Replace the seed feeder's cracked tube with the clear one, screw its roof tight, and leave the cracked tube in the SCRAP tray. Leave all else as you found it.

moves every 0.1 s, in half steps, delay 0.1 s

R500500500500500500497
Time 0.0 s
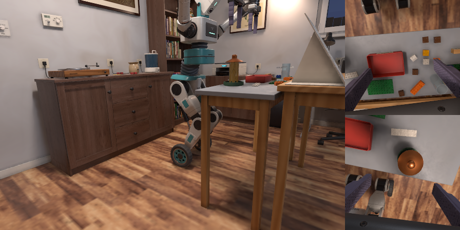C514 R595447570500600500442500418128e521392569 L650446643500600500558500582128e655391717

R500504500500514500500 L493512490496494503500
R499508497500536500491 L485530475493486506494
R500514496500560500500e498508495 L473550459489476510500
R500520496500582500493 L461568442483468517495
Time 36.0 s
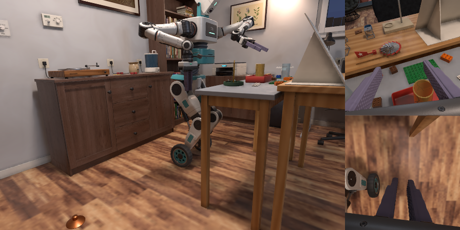C514 R523546568499600500426500433019e464440584 L662479617556547432423500436086e667415715

R504618524499510497500e595494401
R507616528501508498513 L502500501
R513618528501510498500e612550431
R518616528501510498510e595576456
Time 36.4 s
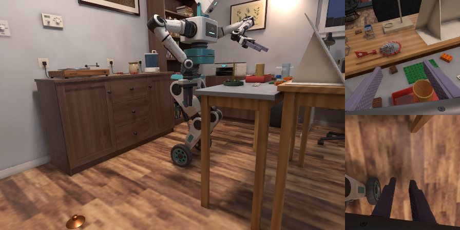C514 R524572573499600500422499438032e487444565 L662479617556547432423500436086e667415715

R521624536501510498500e579602482
R521622536500510500511
R521616532500510500500
R522614528500510500508
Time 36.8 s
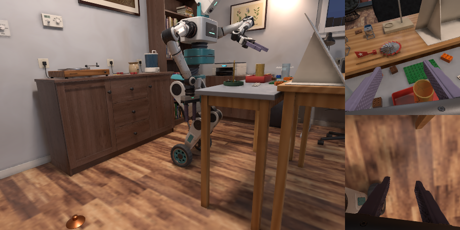C514 R529599580500600500417500444054e504467563 L662479617556547432423500436086e667415715

R520610527500508500500
R519600526500508500504
R514576518
R508550511498504499500
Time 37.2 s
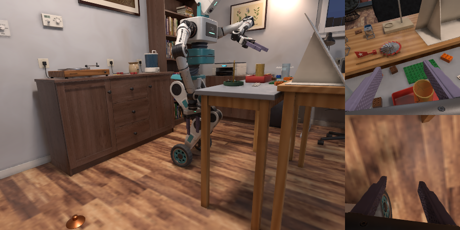C514 R533623586500600501414500449065e514485572 L662479617556547432423500436086e667415715

R505524504
hold
R499500497
hold
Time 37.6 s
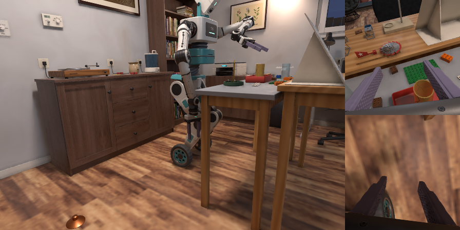C514 R534627587500600500413500450065e515488574 L662479617556547432423500436086e667415715

hold
B500500496
B500500489
B500500481
B500500473
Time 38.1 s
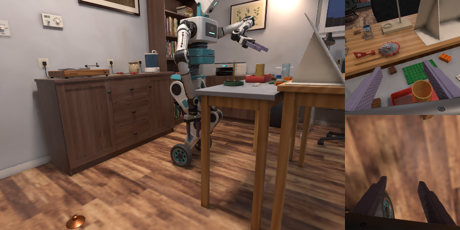C514 R532627587500600500412500452065e512488576 L660479614555547431422500438086e668415711

L498500499 B500500465
B500500458
L499500497 B500500452
B500500446
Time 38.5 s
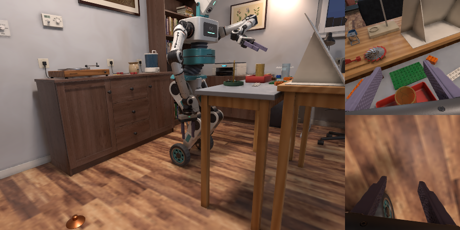C514 R520627590500600500407500463065e498488581 L651479602547547425415500447086e669415696

R497500501 B500500440
B500500435
B500500430
L498500499 B500500426
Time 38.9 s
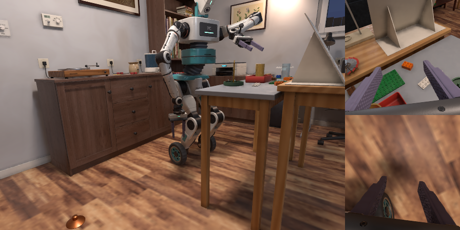C514 R502627597500600500402500481065e477488593 L633479584532547417407500464086e668415672

B500500423
B500500421
B500500420
B500500419
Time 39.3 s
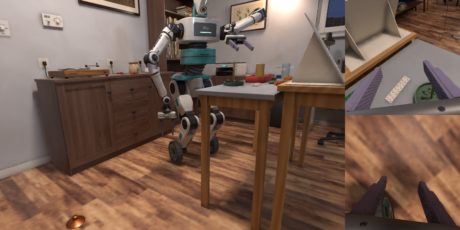C514 R482627611500600500400500505065e457488613 L605479567511547412401500488086e661415643

B500500419
B500500419
B500500421
B500500423
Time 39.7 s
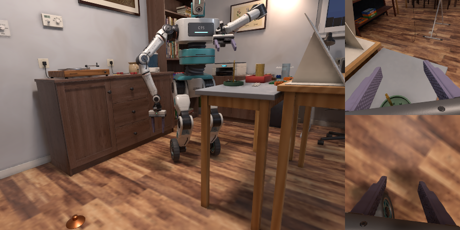C514 R465627630500600500404500530065e441488639 L573479557489547412401500513086e646415617

B500500426
B500500430
B500500434
L502500501 B500500439
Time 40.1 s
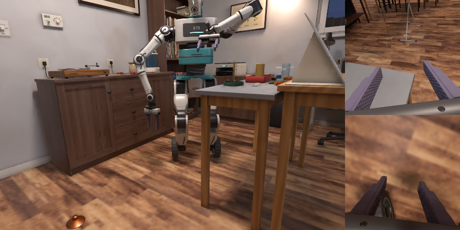C514 R454627651500600499414500550065e433488664 L543479555470547417406500534086e628415598

B500500445
B500500451
R501500498 B500500457
B500500465
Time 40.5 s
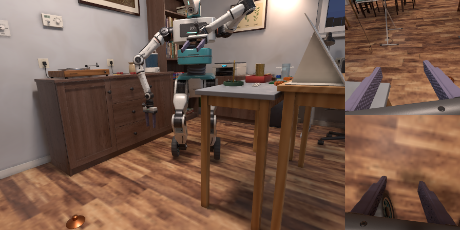C514 R449627667500600499423500564065e430488682 L521479558456547423413500549086e613415586

B500500472
L503500499 B500500480
B500500487
R501500498 B501500494
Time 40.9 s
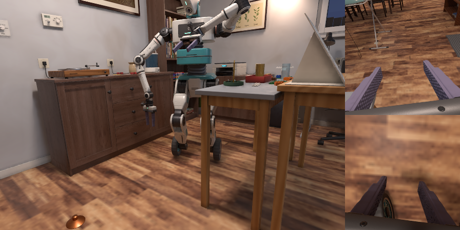C514 R448627675500600499428500570065e430488690 L511479560450547427417500556086e607415582

B507500490
B518500475
R499502502 B531499458
R499502502 L496502498 B540498445
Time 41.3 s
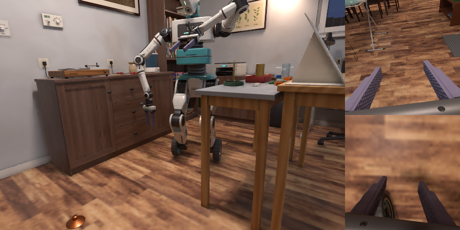C514 R445627675500600499432500574065e428488691 L503479558446547430421500561086e596415572

R499500502 B545497437
L497500501 B546497436
B542498442
B534499453
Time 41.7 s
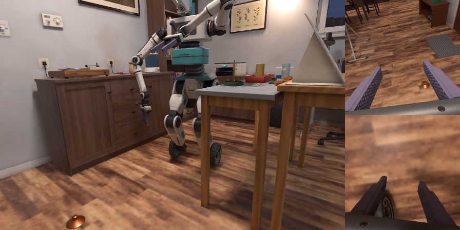C514 R436627677500600500447500585065e422488696 L470479551434547441433500575086e565415547

B523499467
L504498502 B511499484
R501500498 L504498500
hold
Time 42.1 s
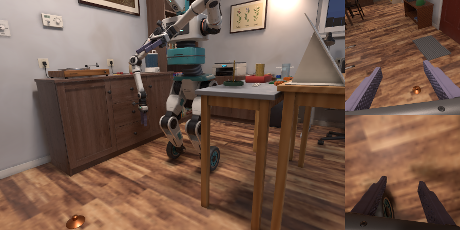C514 R432627679500600500455500589065e421488698 L455479550429547447440500580086e553415540

hold
hold
hold
hold
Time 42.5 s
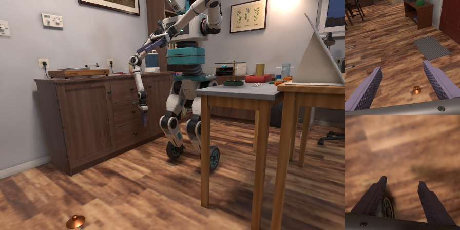C514 R433627679500600500454500589065e421488698 L456479550429547447440500580086e554415540

B503500500
B511500499
B520500498
B530500496
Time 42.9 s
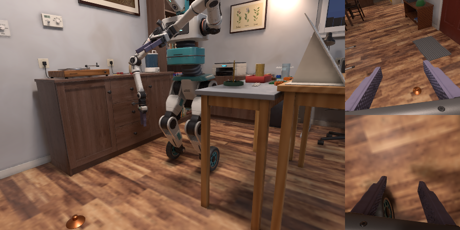C514 R430627676500600500455500589065e418488695 L453479547429547447440500580086e551415537

B538500495
B545500495
B551500495
B557499494
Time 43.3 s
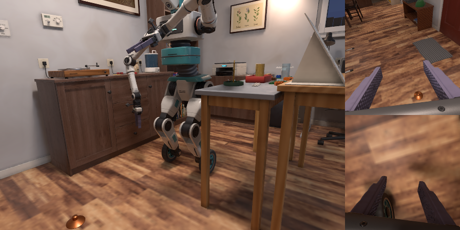C514 R418627662500600500456500590065e407488682 L440479533428547448441500581086e537415521

B562499493
B565500492
B567500492
B568499492
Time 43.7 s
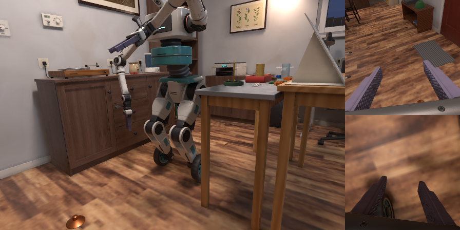C514 R401627642500600500458500591065e390488662 L419479512427547450443500582086e516415499

B568499493
B566500493
B564500493
B560500493
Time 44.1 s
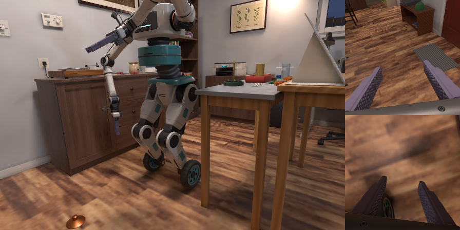C514 R382627622500600500460500592065e371488642 L397479492426547451445500584086e494415476

B555499493
B549499494
B542500495
B535500496
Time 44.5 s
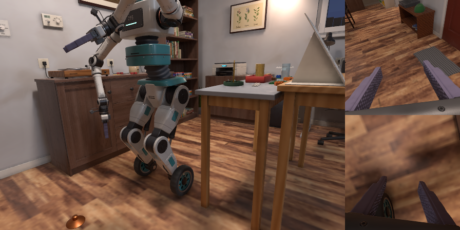C514 R367627607500600500462500592065e357488628 L380479477425547453447500585086e477415459

B527500497
B518500498
B509500499
B503500503
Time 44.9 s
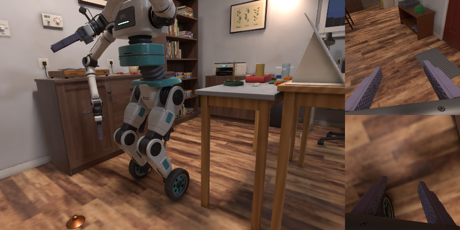C514 R362627602500600500463500593065e351488622 L373479471425547453447500585086e470415453

B504500513
B508500525
R499500497 B514501537
L501500498 B518501547
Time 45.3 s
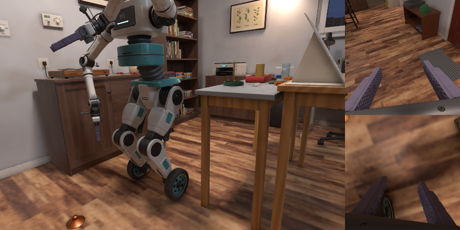C514 R358627592500600500456500590065e346488612 L379479463428547448441500581086e476415452

B521501556
L501500498 B524501564
B526501570
R501500498 L501502498 B527502574
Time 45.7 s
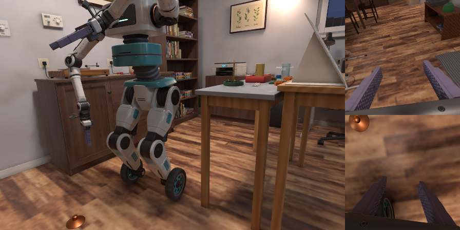C514 R350627564500600500440500580065e335488581 L395479441440547435427500568086e494415449

B527502576
B527502575
B527502573
B525502568
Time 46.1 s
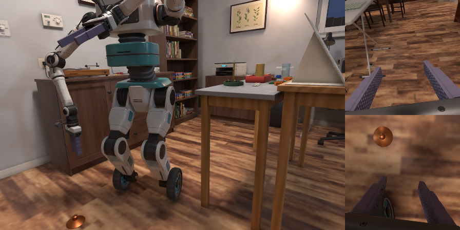C514 R348627529500600500423500564065e329488542 L421479420456547423413500550086e514415450

B523501562
B520501554
B516501545
R499500502 B512501534
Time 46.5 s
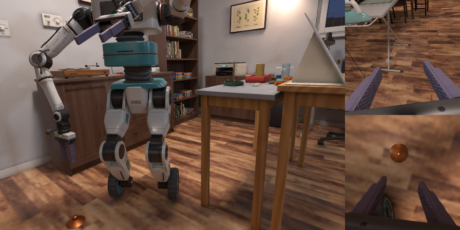C514 R352627503500600500413500550065e331488513 L442479408470547417406500534086e529415454

B508500522
L497500501 B503500510
R497500501
hold
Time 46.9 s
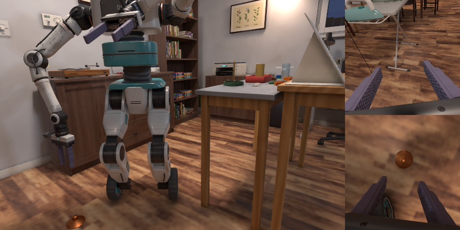C514 R353627498500600500411500546065e332488506 L447479406473547416405500530086e532415456

hold
L498500499
hold
hold
hold
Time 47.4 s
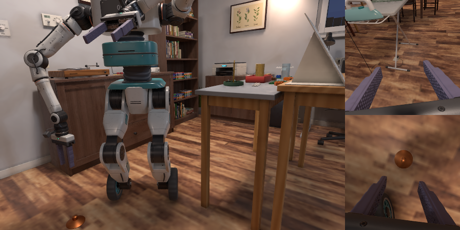C514 R353627498500600500411500546065e332488507 L447479406473547416405500530086e532415455

R500504500 L500504500
R500510500e500510500 L500510500e500510500
R502518501e498520499 L500520500e500520500
R500526500e497528501 L500526500e502528501
R500534500e497534501 L500532500e502534501
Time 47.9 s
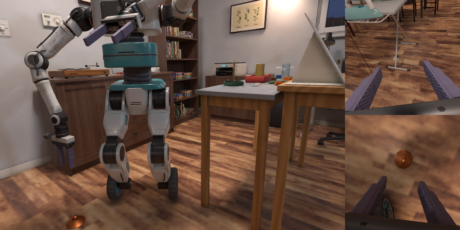C514 R353630498500600500411500546065e332492507 L447482406473547416405500530086e532419455

R500542500e500542500 L500542500e500540500
R501548498e505546498 L500548500e498546499
R500552500e510548498 L500552500e499548497
R500546500e504544500 L500546500e499544497
